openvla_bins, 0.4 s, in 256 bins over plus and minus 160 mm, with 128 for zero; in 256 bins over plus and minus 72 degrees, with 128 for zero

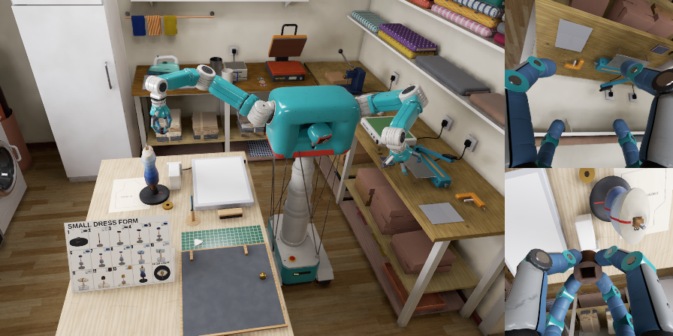R -405 -175 1677, -3 80 60, -69 -45 56, 23, tips 0 -19 123, 17 0 123, 0 18 123, -19 0 123. L 637 -24 1550, 52 44 73, -85 13 52, 84, tips 0 48 123, 49 0 123, 0 -49 123, -49 0 123. Base. Camera 1257, 4 -80 -60

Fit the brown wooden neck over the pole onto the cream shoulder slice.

99 141 129 128 128 128 17 128 128 128 128 128 128 128 128 128 128 128 128 128 128 128 128 128 128 171 128 128 128 128 128 128 128 128 128 128 128 128 128 128 128
